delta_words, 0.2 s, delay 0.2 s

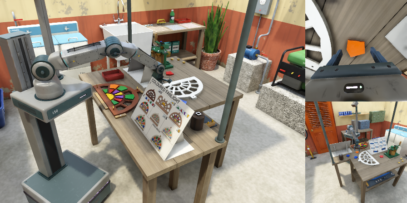R 54 824 1386, 1 100 0, -31 0 -95, 89. Base. Camera 870, 1 53 85, 100 -3 0

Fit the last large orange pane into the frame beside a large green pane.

R left 3 down 27 away 3 B500500500
